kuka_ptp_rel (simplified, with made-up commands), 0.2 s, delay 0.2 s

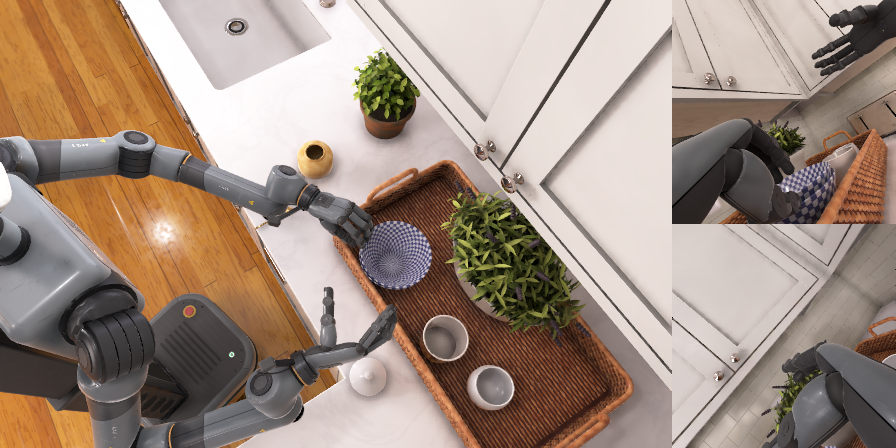R joints -38 13 41 131 -78 18 -155, 389 -460 312, 91 40 10, 38 -91 14, 96, tips 17 -13 122, 29 106 124, 6 107 125, -18 107 121. L joints 57 3 -72 59 6 16 57, 535 -338 133, 6 -79 -61, -23 58 -78, 20, tips 17 -27 124, 25 -63 125, 6 -63 124, -14 -63 121. Torso joints 732. Camera 197 -571 1172, 30 26 -92, 68 -74 1

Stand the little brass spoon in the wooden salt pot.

R: PTP_REL {A1 0.08, A2 0.00, A3 0.05, A4 -0.13, A5 0.10, A6 0.08, A7 -0.08}
L: PTP_REL {A1 1.38, A2 3.40, A3 -0.01, A4 4.67, A5 -0.04, A6 -1.95, A7 2.37}
L: GRIP(15.6)
